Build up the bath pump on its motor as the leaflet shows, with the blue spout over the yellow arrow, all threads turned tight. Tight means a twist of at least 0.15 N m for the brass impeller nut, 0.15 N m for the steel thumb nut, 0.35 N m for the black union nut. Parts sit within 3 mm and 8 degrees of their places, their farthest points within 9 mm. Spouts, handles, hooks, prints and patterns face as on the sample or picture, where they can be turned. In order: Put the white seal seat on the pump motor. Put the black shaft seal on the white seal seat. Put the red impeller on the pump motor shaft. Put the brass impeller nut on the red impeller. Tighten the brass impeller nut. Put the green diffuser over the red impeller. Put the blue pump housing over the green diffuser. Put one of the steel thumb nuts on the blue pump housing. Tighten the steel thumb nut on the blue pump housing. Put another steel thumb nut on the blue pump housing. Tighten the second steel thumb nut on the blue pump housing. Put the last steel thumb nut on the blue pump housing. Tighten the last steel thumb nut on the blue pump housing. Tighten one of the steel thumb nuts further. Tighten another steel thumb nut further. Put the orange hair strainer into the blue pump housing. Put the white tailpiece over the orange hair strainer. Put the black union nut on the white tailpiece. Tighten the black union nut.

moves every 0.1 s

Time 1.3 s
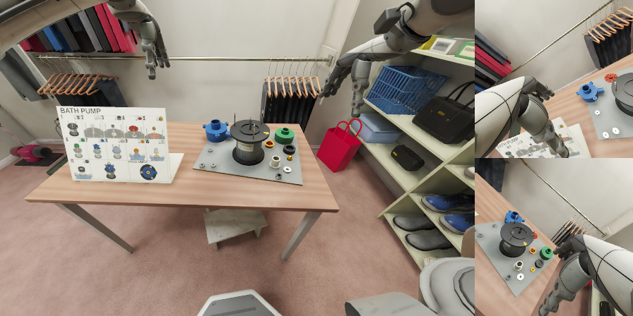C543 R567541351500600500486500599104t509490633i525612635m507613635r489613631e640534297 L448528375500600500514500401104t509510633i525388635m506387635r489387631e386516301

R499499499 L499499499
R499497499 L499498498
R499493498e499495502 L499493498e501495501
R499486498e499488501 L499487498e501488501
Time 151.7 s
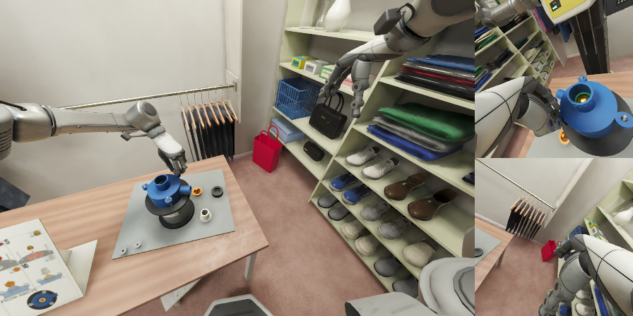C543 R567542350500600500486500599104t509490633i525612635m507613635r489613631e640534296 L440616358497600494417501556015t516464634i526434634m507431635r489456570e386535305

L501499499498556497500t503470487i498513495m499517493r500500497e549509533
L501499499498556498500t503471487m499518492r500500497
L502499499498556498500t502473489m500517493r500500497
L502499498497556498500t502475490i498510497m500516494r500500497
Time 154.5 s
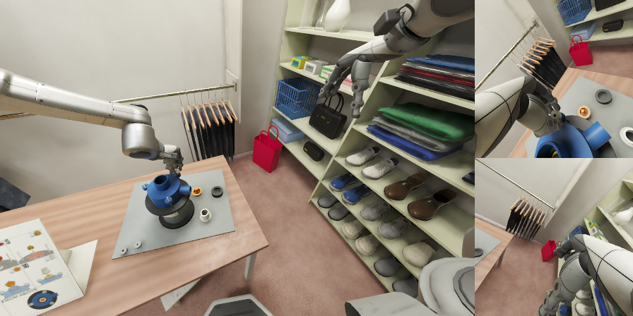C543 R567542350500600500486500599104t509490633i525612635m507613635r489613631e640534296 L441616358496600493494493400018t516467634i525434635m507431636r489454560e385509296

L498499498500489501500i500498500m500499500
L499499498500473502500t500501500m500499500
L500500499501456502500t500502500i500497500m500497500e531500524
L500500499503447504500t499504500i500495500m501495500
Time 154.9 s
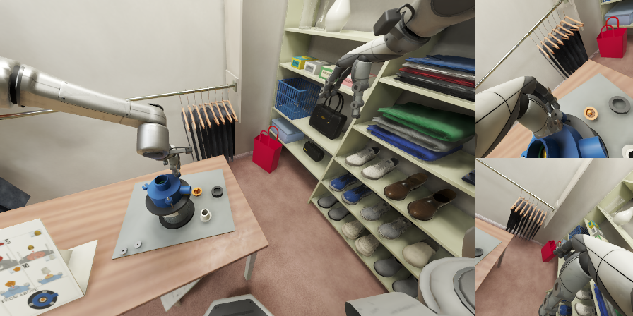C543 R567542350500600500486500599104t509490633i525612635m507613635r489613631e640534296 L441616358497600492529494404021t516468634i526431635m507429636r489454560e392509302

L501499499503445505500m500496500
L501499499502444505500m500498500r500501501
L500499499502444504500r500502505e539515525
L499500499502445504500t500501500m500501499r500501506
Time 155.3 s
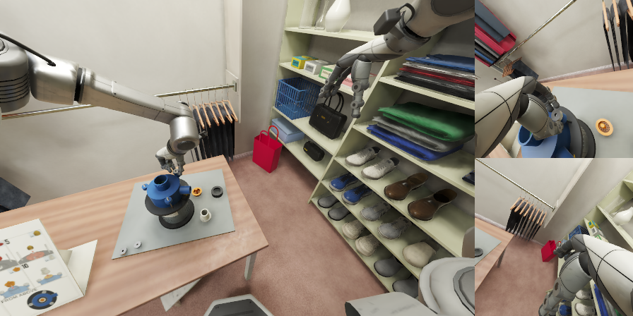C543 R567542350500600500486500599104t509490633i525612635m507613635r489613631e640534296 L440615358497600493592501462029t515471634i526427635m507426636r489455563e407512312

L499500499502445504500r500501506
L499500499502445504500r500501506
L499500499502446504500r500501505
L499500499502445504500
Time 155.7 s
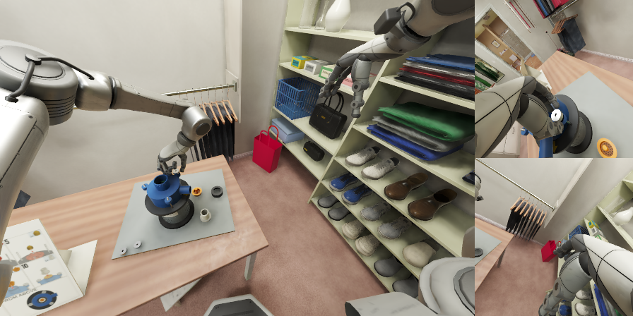C543 R567541350500600500486500599104t509490633i525612635m507613635r489613631e640534296 L440615358496600493592506538029t515472634i526427635m507427635r489456570e415522318

L499500499502445504500r500500502
L499500499502446504500e501527506
L498500498502446503500
L498500497503446503500m499497501
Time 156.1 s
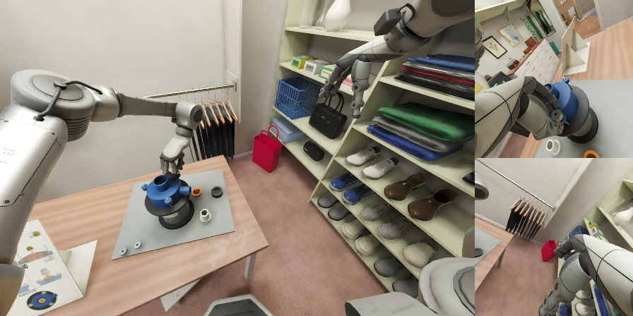C543 R567542350500600500486500599104t509490633i525612635m507613635r489613631e640534295 L440616358496600492538509592028t515472634i526427635m507427635r489456571e415532320

L497500497503445503500m499497501
L498500498503445503500m499499501
L498500499503445503500e468507487
L498500499503445503500m500501500
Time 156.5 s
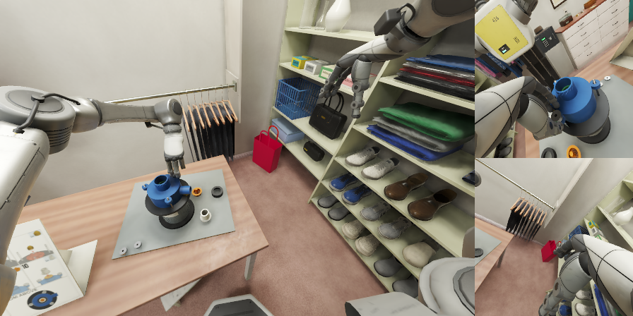C543 R567542350500600500486500599104t509490633i525612635m507613635r489613631e640534296 L440616358495600493462505592029t515472634i526427635m506426636r489456571e404538317

L498499498503445503500
L499499497503445503500
L499499498503445503500
L499500498503445503500
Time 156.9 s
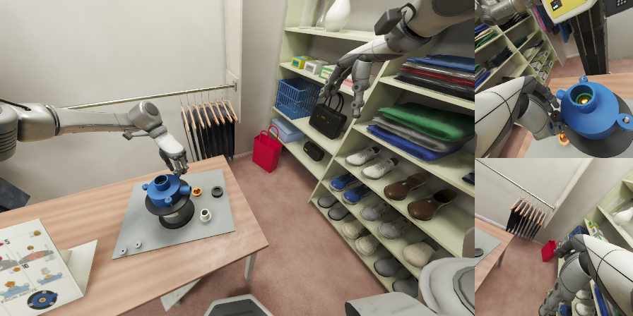C543 R567542350500600500486500599104t509490633i525612635m507613635r489613631e640534296 L440616358495600492408498538029t515472634i526427635m506427635r489456571e387535306

L499499498504445503500e465482467
L499499498504445503500
L500498498504449502500
L500498498503467501500
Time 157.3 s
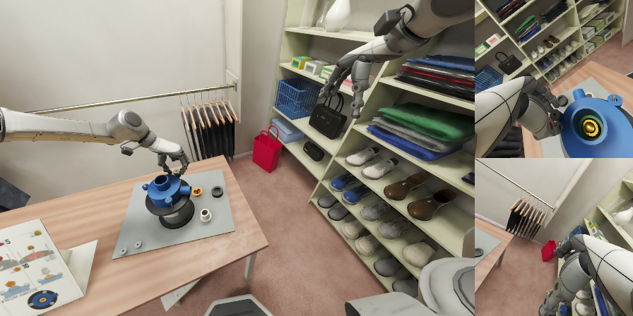C543 R567542350500600500486500599104t509490633i525612635m507613635r489613631e640534296 L440616358495600492404493473029t515472634i526427635m506427635r489456571e375526294

hold
hold
hold
L500500498501502500500t500499500m500502500
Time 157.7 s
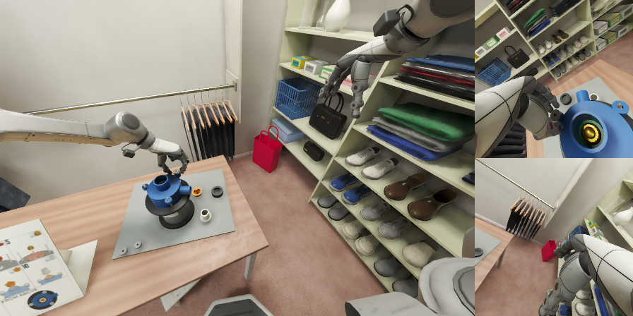C543 R567542350500600500486500599104t509490633i525612635m507613635r489613631e640534296 L440616358496600493408494462029t515472634i526427635m506427635r489456571e374524292

L499499497501505500500t501495500i500503500m500505500
L499499498500513499500m500505500
L499499499499522498500i500503500m500505500
L499500500498537497500t500497500i500504500m500500499
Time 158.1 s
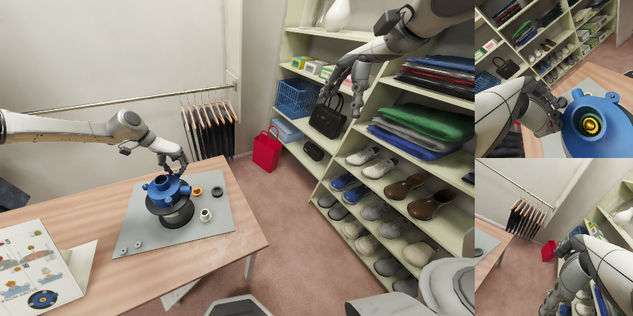C543 R567542350500600500486500599104t509490633i525612635m507613635r489613631e640534296 L440616358496600493402495479021t516467634i526430635m506430636r489456571e374528294

L499500500498550497500
L499500499498556496500t500501500i500503500e536522537
L500499499497558496500t501486495i499505498m500510497r500500499
L501499500497558497500t503470487i498513495m500518493r500500497
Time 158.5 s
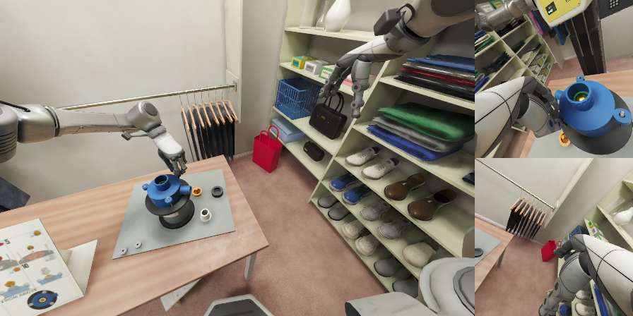C543 R567542350500600500486500599104t509490633i525612635m507613635r489613631e640534296 L440616358497600493420502560017t516465634i525434634m507431635r489456571e386536306

L501499500498558497500t505459480i497518493m499523490
L501498500498558497500t505461481i497516494m499521490r500500497
L502498499498559498500t504462481m499522490r500500497e550497524
L503498498498558498500t504465483i498512495m499520491r500500497
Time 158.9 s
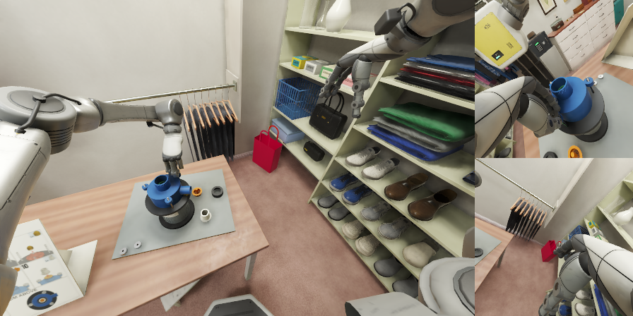C543 R568542350500600500486500599104t509490633i525612635m507613635r489613631e641534295 L440616358497600493480506598013t516463633i525436634m507432635r489456567e404538317

L503498498498558498500t503470486i499509496m498517492r500500497
L502498497498559497500t502475490i499506498m498515494r500499497
L502498496498559497500t501481493i499503499m501512495r500499497
L502498496498559497500t501483494i499502499m501511495r500499497
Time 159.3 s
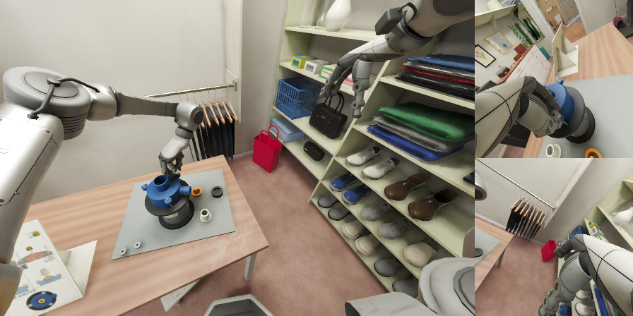C543 R567542350500600500486500599104t509490633i525612635m507613635r489613631e640534295 L440616358497600493567507574015t516464633i525435634m507432636r489455563e414531319

L501498496498559497500t500485495i499502499m500510495r500499497e510473498
L501498496498558497500t500486496m499510496
L500498496498559497500t500483494i499504499m499511495r500499499
L500498496498558496500t501477492i499507498m499514494
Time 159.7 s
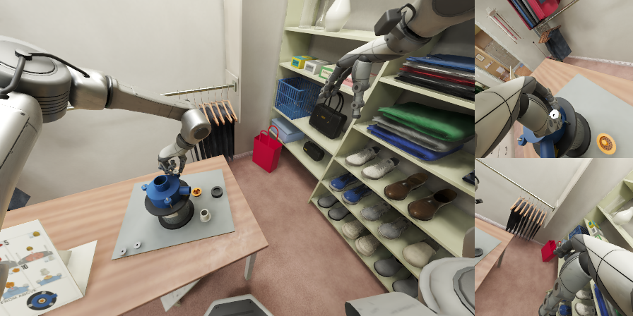C543 R567542350500600500486500599104t509490633i525612635m507613635r489613631e640534295 L440616358496600493600504500015t516464633i525435634m506432636r489454561e414520317

L499498495498558496500t502475490i499508498m500515493
L498498495498559496500t502474490m500516493
L497498495498559496500t501474490e467482477
L497498496498558496500t501476491i498506498m499515493e462486474
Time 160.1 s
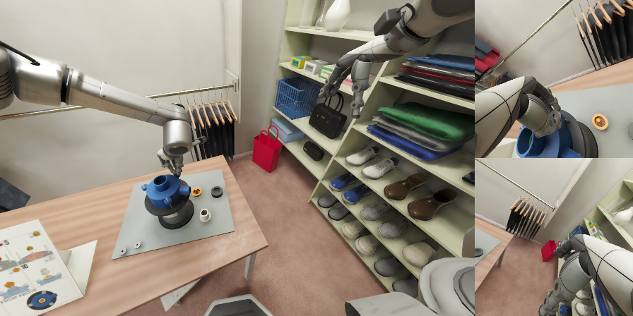C543 R567542350500600500486500599104t509490633i525612635m507613635r489613631e639534296 L441616358496600492568497426014t516464634i526436634m507432635r489454561e403512310

L497498496498558495500t501478492i499504499m499514494e458492471
L496499496498559495500t500481493i499503499m500512495e455497468
L496498497498555495500t500483494i499502499m500511495e460500470
L496498498500535496500t500485495i499501500e476502481
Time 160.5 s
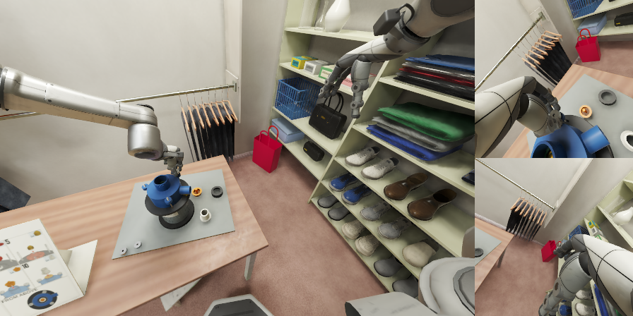C543 R567542350500600500486500599104t509490633i525612635m507613635r489613631e640534296 L441616358495600493496492400015t516464634i525435634m507432635r489454561e387509298

Lt499486495m500510495e489502492
L497498499500503499500t500484495m500510496
Lt500483494i499503499m500511496
Lt500482494i499504499
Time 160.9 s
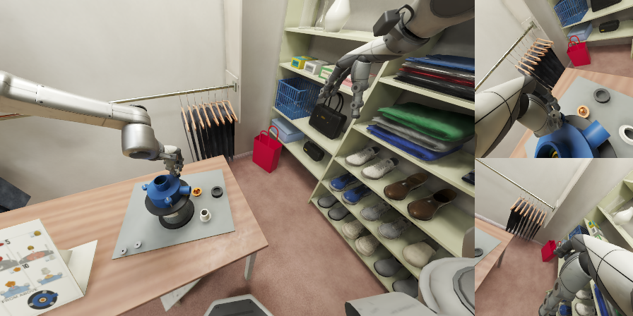C543 R567542350500600500486500599104t509490633i525612635m507613635r489613631e640534296 L441616358495600493490493401016t516465634i525435634m507432635r489454561e384510296

L497498499500499499500t500486496i500503499m499509497
L497498499500498499500t500495499i500501500m500503499
L497499499500496500500t500501500i500499500m500499500
L497499499500494500500
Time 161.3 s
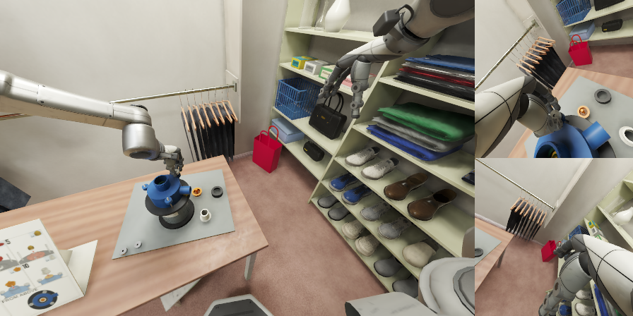C543 R567542350500600500486500599104t509490633i525612635m507613635r489613631e640534296 L441616358496600493494493400018t516467634i526434635m507431635r489454561e384510297

L497499499501489501500t500501499i499498500
L498499498501472502500m500499500
L500499498502456503500t500502500i500497500m500497500e532500524
L501499499502447504500t499504500i500496500m500496500
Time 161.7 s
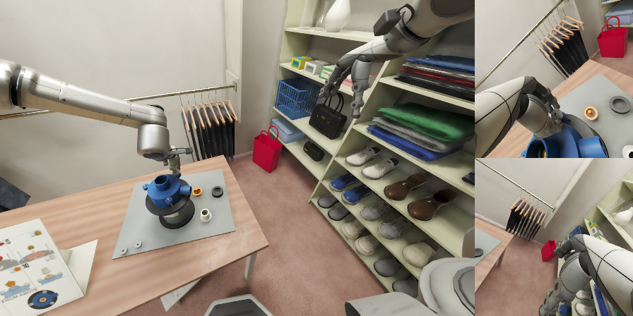C543 R567542350500600500486500599104t509490633i525612635m507613635r489613631e640534296 L441616358496600493538495408023t515468634i525431635m507429635r489454561e391510302

L501499500503445504500
L500499499502445504500t500502500m500499500e541511528
L499500499502445504500t500501500r500502505
L499499499502445505500r500503507
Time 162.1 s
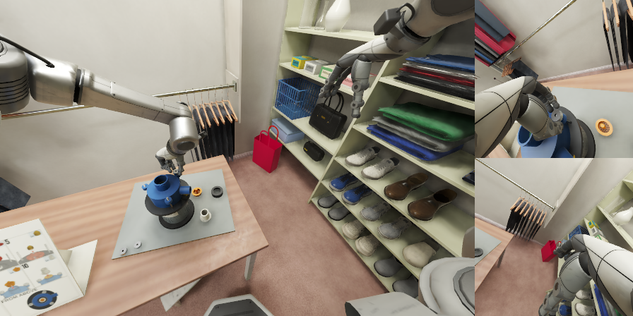C543 R567542350500600500486500599104t509490633i525612635m507613635r489613631e640534296 L440616358497600493592500462028t515471634i525428635m507427635r489455563e406513312

L500500499502446505500r500503507
L500500499502445504500i500499501r500501506
L499500499502445503500
L498500499502445503500e512526511
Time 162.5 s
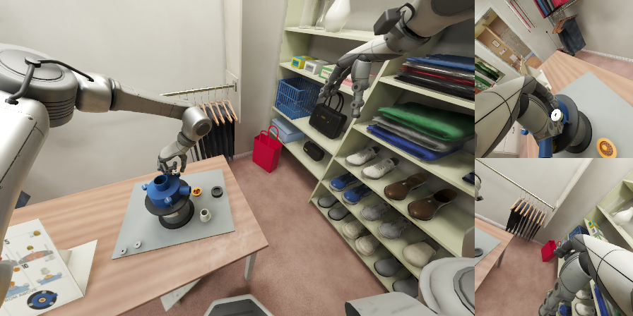C543 R567542350500600500486500599104t509490633i525612635m507613635r489613631e640534296 L440616358496600493596506529028t515471634i525427636m507427635r489457570e414523318

L498500499502446504500
L499499499502446504500r500500501
L499500498502446503500m499498500
L498501498503445503500
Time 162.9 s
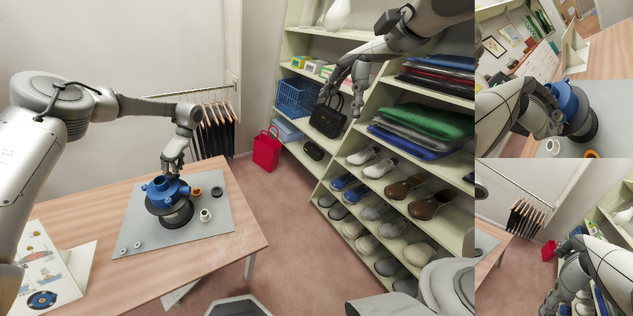C543 R567542350500600500486500599104t509490633i525612635m507613635r489613631e640534296 L440616358496600493538508592028t515471634i525427636m507427635r489457571e414533320

L497500498503445503500
L497500498503445503500
L498500498503446503500
L498500498503446503500e464502483
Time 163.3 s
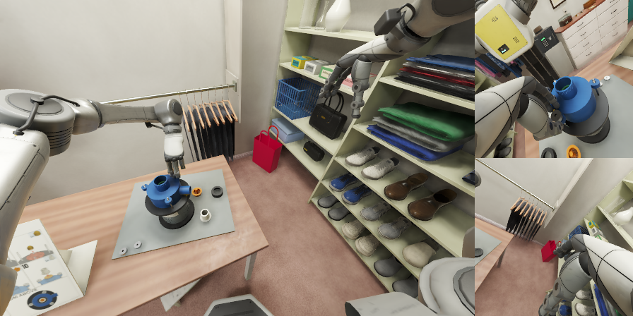C543 R567542350500600500486500599104t509490633i525612635m507613635r489613631e640534296 L440616358495600493462505592029t515471634i525427636m506426635r489457571e403539317

L498500498503445503500
L498499498503445503500
L499499498503445503500
L499499498503445503500
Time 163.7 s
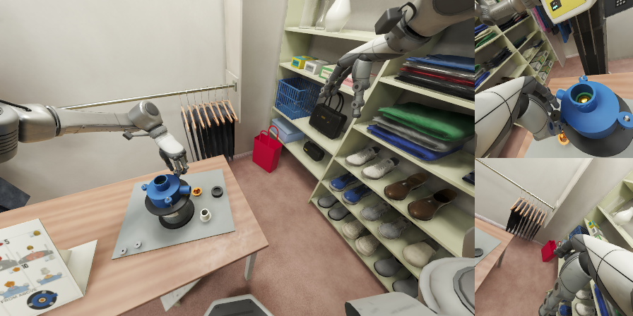C543 R567541350500600500486500599104t509490633i525612635m507613635r489613631e640534296 L440616358494600492408498539029t515471634i525427636m506426635r489457571e386536306

L499499498504445503500
L499499498504445503500e471477468
L500498498504449502500
L501497498504467501500
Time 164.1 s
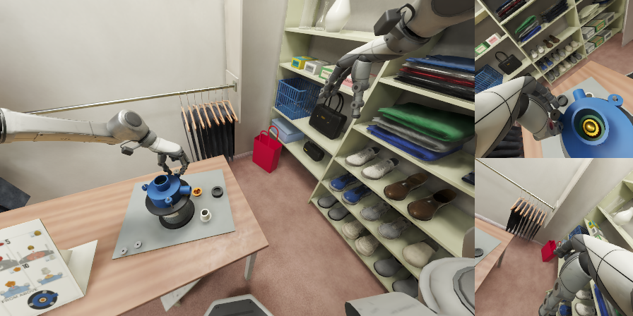C543 R567542350500600500486500599104t509490633i525612635m507613635r489613631e640534296 L440616358496600491406493467029t515471634i525427636m506426635r489457571e375527294

L501498498503487500500
hold
hold
L499500498500502500500i500503499m500501500
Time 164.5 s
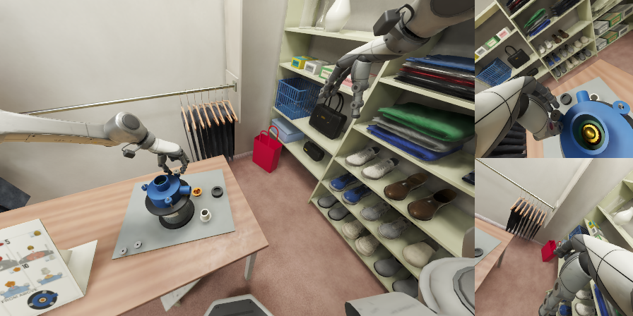C543 R567542350500600500486500599104t509490633i525612635m507613635r489613631e640534296 L440616358496600493408494462029t515471634i525427636m506426635r489457571e374525292

L498499497500506500500t501496500i500506499m500504500
L498499498500513499500
L499499499500522498500i500504500m500505500
L499500499499537497500t500497501i500499501m501500500
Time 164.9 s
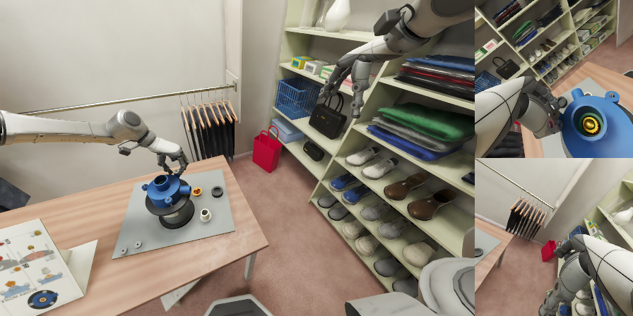C543 R567542350500600500486500599104t509490633i525612635m507613635r489613631e640534296 L440616358496600493401495485021t516468634i525432635m506430635r489457571e374529294

L499500499498550497500m500499500
L499500500497556497500t500497499i500502499m500503499
L500500500497557497500t501485494i499509497m499510496r500499498
L501499499497557497500t502476490i498514495m500515494r500500497
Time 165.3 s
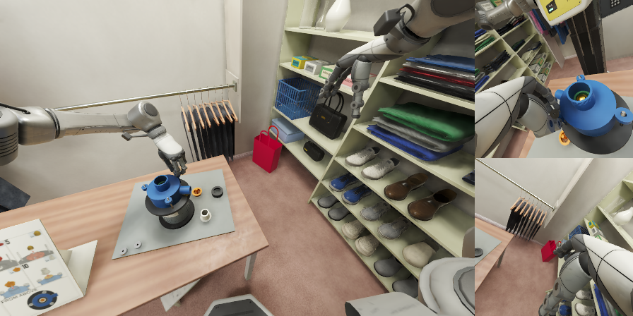C543 R567542350500600500486500599104t509490633i525612635m507613635r489613631e640534296 L440616358497600493420501559016t516464633i525433635m506431635r489456570e385537306

L500499499498558497500t503471487i498515495m500516493r500500497e552509535
L500498499498559497500t504464482i497517493m500519491r500500497
L500498498498558497500t504463481i497517493m499520491r500500497
L500498498498557498500t504462482i497518493m499521491r500500497
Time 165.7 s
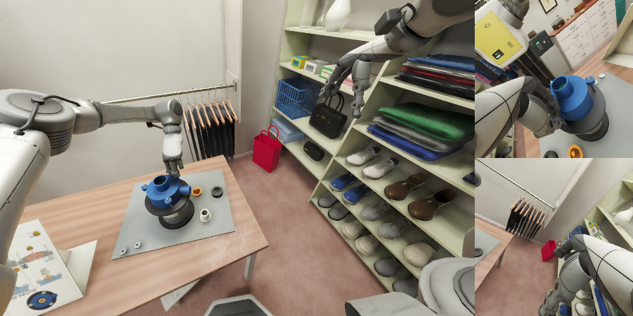C543 R567542350500600500486500599104t509490633i525612635m507613635r489613631e640534295 L440616358498600494489506599014t516464633i525435634m507432635r489457566e403539316

L500498498498558498500t504465483i497517493m499519491r500500497
L500498497498558498500t503469486i497515495m499517492r500499497e530483509
L499498497498558498500t502475490i498511497m498514494r500499497
L499498497498558497500t501480493i498508498m499511495r500499497
